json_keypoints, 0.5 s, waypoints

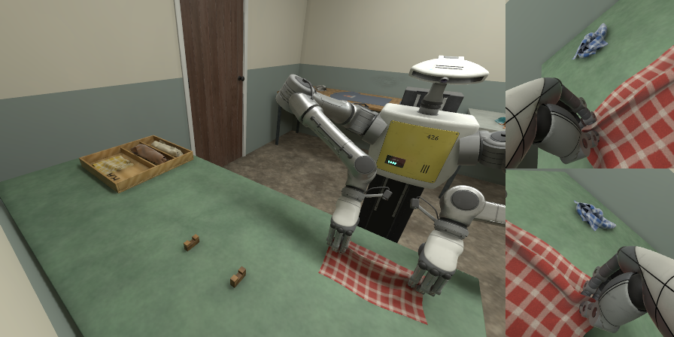R 591 -112 869, 3 -1 -100, 100 1 3, 0, tips 18 48 132, 25 62 135, 6 64 135, -11 58 131. L 597 87 870, 2 0 -100, -100 7 -2, 0, tips 19 -51 130, 25 -64 135, 6 -60 133, -12 -58 131. Base. Camera 1156 -73 1410, -73 -48 -50, -56 82 3
{"right": {"points": [587.9, -111.0, 988.5, 580.9, -112.4, 868.3, 600.9, -112.2, 868.8], "thumb": [18.3, 48.0, 131.6], "index": [24.9, 62.3, 135.0], "middle": [6.4, 63.6, 134.7], "ring": [-11.1, 58.0, 131.4]}, "left": {"points": [595.1, 86.9, 990.4, 587.3, 87.7, 870.3, 607.3, 86.3, 870.6], "thumb": [19.0, -51.0, 130.2], "index": [25.1, -63.6, 135.1], "middle": [5.6, -60.2, 133.4], "ring": [-11.5, -58.4, 131.4]}, "base": [0.0, 0.0, 0.000]}

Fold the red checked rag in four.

{"right": {"points": [589.1, -110.7, 1001.9, 582.1, -112.1, 881.7, 602.1, -111.9, 882.2], "thumb": [20.3, 69.7, 120.5], "index": [22.1, 46.4, 128.5], "middle": [6.1, 55.4, 131.3], "ring": [-11.1, 57.9, 131.4]}, "left": {"points": [595.4, 87.7, 1002.5, 587.6, 88.5, 882.4, 607.6, 87.1, 882.8], "thumb": [20.0, -69.0, 121.2], "index": [22.5, -47.0, 128.3], "middle": [6.0, -57.1, 131.8], "ring": [-11.5, -58.3, 131.4]}, "base": [0.0, 0.1, 0.000]}
